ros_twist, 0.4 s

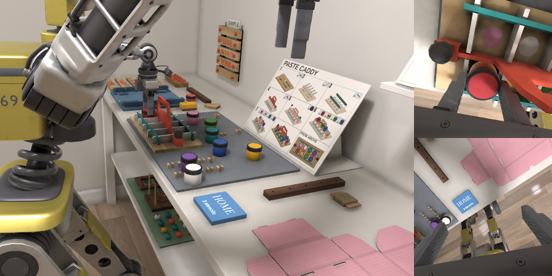R 420 -200 407, 0 0 -100, -19 -98 0, 110. L 237 516 67, 0 0 -100, 20 -98 0, 47. Base. Camera 131 -798 487, 23 90 -37, 97 -23 6

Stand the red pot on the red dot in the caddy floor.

right_twist: {linear: {x: 0.000, y: 0.000, z: 0.000}, angular: {x: 0.00, y: 0.00, z: 0.00}}
right_gripper: {position: 0.110}
left_twist: {linear: {x: 0.000, y: 0.000, z: -0.005}, angular: {x: 0.00, y: 0.00, z: 0.00}}
left_gripper: {position: 0.062}
cmd_vel: {linear: {x: 0.000, y: 0.000}, angular: {z: 0.000}}
